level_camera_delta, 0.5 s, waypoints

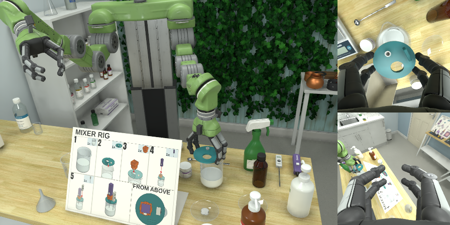R -357 251 772, 54 57 -62, -76 0 -66, 35, tips 18 -26 147, 18 25 147, -18 26 147, -18 -26 147. L 91 610 820, 0 100 0, 77 0 -64, 90, tips 19 55 147, 18 -51 146, -18 -51 147, -18 53 146. Base. Camera 769, -3 47 88, 100 7 0

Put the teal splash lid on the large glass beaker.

R500500500500500500499t500500500i500500500m500500500r500500500 L509503513500500500482t500493500i500512500m500511500r500487500 B500500500
